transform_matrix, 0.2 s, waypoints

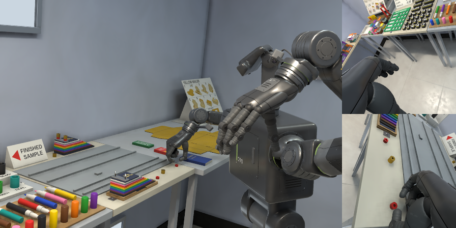R 180 -421 16, 0 1 -100, 96 29 0, 12, tips 17 28 106, 17 67 107, 6 43 75, -10 40 66, -22 39 60. L 379 494 355, 0 0 -100, -100 0 0, 96, tips 15 12 123, 21 -106 124, 4 -106 125, -13 -107 122, -28 -104 102. Base. Camera 788 1195 556, -32 -93 -19, -95 31 10
right matrix: -0.294 0.956 0.001 0.180 0.956 0.294 0.007 -0.421 0.006 0.003 -1.000 0.016; gripper: 0.012; thumb: 0.017 0.028 0.106; index: 0.017 0.067 0.107; middle: 0.006 0.043 0.075; ring: -0.010 0.040 0.066; little: -0.022 0.039 0.060
left matrix: 0.000 -1.000 0.000 0.379 -1.000 0.000 -0.001 0.494 0.001 0.000 -1.000 0.355; gripper: 0.096; thumb: 0.015 0.012 0.123; index: 0.021 -0.106 0.124; middle: 0.004 -0.106 0.125; ring: -0.013 -0.107 0.122; little: -0.028 -0.104 0.102
base: 0.000 0.000 0.000

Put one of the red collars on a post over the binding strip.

right matrix: -0.294 0.956 0.001 0.180 0.956 0.294 0.007 -0.420 0.006 0.003 -1.000 0.004; gripper: 0.013; index: 0.017 0.066 0.107; ring: -0.010 0.041 0.066
